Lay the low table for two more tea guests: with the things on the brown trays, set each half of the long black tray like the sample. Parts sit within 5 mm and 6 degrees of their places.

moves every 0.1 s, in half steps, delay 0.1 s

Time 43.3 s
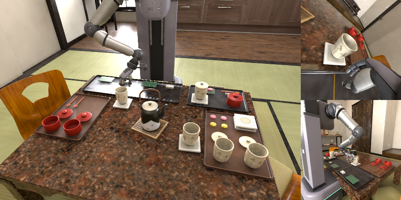C535 R453650497500600500412500453020t513523604i520555605m505556605r492534556e412570529

R353496458500548500500e451438510
R353498458500548502500e459444508
R353502460500548502500e467450505
R353506460500548502500e476458502
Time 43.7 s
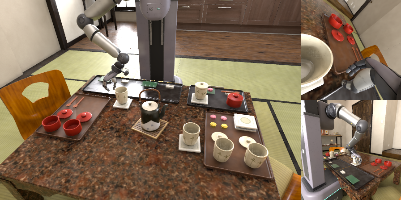C535 R430650490500600500403500478020t513523604i520555605m505556605r492534556e405561530

R353508460500548500500e482466498
R355510461500548500500
R355514461500548500500
R361518461498546502500
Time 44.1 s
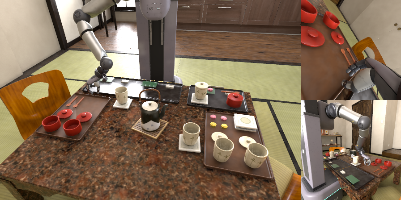C535 R404653483500600501400500508020t513523604i520555605m505556605r492534556e403556529

R380520469498538502500
R408520475498530500500
R441518485500520500500
R467512491
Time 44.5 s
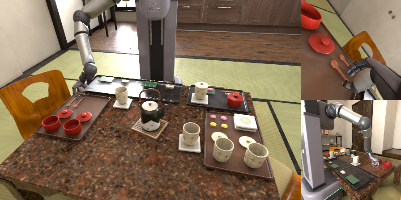C535 R390656479501600500403501523020t513523604i520555605m505556605r492534556e404558525

R486508497
hold
hold
hold
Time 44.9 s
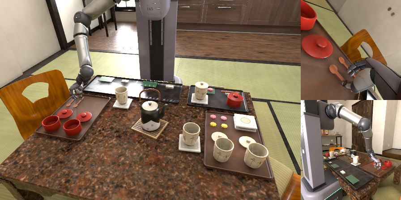C535 R388657479500600500403500525020t513523604i520555605m505556605r492534556e405559525

hold
R500510500
R500522500e514522497
R500532500
R502532500
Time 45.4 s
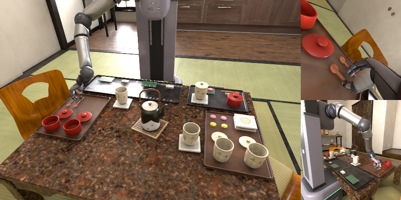C535 R388660478500600500403500525020t513523604i520555605m505556605r492534556e407561524

R502526502
R502518500
hold
R500504500
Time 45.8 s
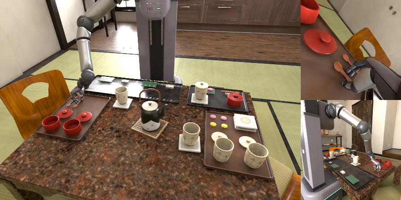C535 R388663479500600500403500525020t513523604i520555605m505556605r492534556e409564523

Ri500501500
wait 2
Rt500504500i500496500m500496500
hold
Ri500496500m500496500
Rt500505500i500496500m500496500
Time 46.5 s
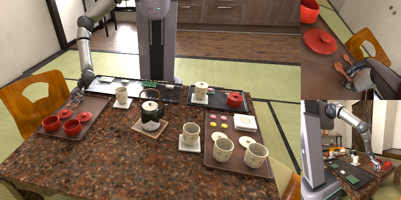C535 R388663478500600500403500525016t512524605i520552605m505553605r492534556e409564523

Rt501505500i500496500m500496500
Rt501506500i500495500m500496500
Rt501507499i500495500m500496500
Rt501508499i500495500m500496500
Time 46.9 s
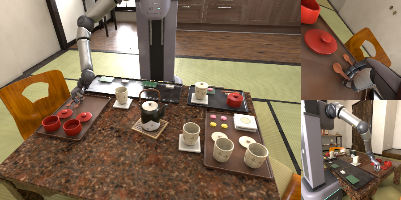C535 R388663478501600500403501525009t512526605i520547605m505548605r492534556e409563523

Rt501503499i500499500
Rt501507498i499498499m500499499r500500499
Rt501510497i499497498m500498498r500500498
Rr500500497
R502490504
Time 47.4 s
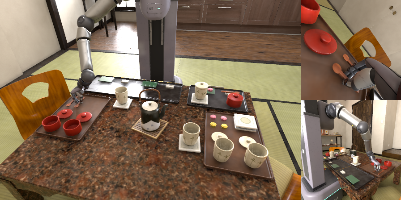C535 R388663478501600500403501525007t512527605i520546605m505547605r492534554e409564523

R505468507500496502500r500500498
R517446516500486502500
R533432529500472500500i499496499m500496499r500500498
R550430545500460500500
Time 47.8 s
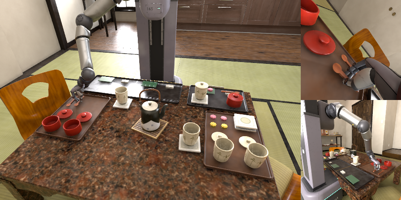C535 R390657480500600500402500519006t512528605i520546605m506547605r492534551e404558527

R561434556500452500500
R569442563500450500500m499496498r500501499
R570450565500448498500
R574460567502448498500
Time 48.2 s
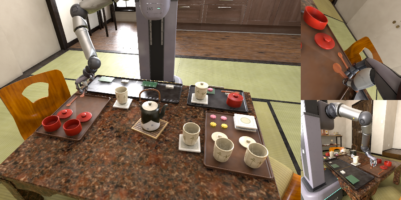C535 R398648488500600500400500495006t512528605i520546606m505547605r492534550e398547534

R576468567502448498500r500501499
R580474570500448500500
R582480572500448500500
R584484574500448500500
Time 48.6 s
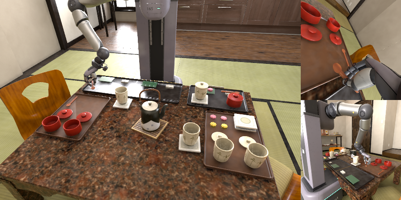C535 R412643501500600500407500463006t512528605i520546606m505547605r492535549e396541539

R585488576500448500500
R585490576500448500500
R583492576500448498500e504510522
R584496572500448498500
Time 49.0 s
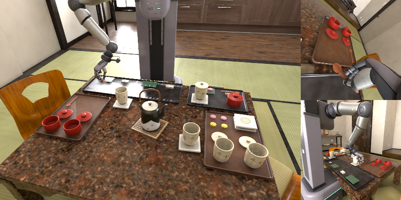C535 R423642511499600500419500441006t512528605i520546606m505547605r492535549e396541542

R582504572500448498500
R580512570500446500500
R578522567500446500500
R574532567500448500500
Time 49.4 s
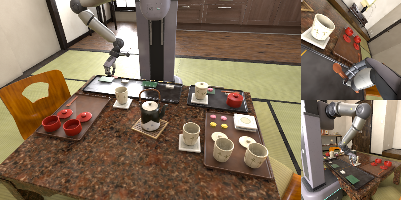C535 R436642523500600500440500420006t512528605i520546606m505547605r492535549e398546544

R572540565500448500500
R567546558500452498500e525554516
R558550549500458500500e527552517
R543544538500468500500
